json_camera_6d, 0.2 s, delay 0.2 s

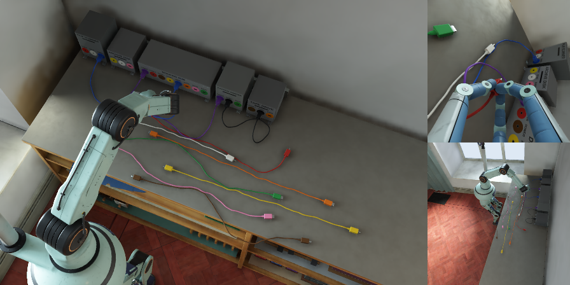R -316 -168 1861, -62 -11 78, 22 -97 4, 6, tips 0 -13 146, 2 1 140, -13 11 147. Base. Camera 2512, 0 -43 -90
{"arm": {"position": [-0.316, -0.168, 1.861], "rotation": [-0.753, -0.197, -0.629, 0.223, -0.974, 0.037], "gripper": 0.006, "thumb": [0.000, -0.013, 0.146], "index": [0.002, 0.001, 0.140], "middle": [-0.013, 0.011, 0.147]}, "base": [0.000, 0.000, 0.000]}

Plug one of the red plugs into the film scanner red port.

{"arm": {"position": [-0.375, -0.209, 1.872], "rotation": [-0.749, -0.364, -0.553, 0.444, -0.896, -0.012], "gripper": 0.009, "thumb": [0.000, 0.009, 0.133], "index": [-0.012, -0.007, 0.129], "middle": [0.014, -0.009, 0.126]}, "base": [0.000, 0.000, 0.000]}
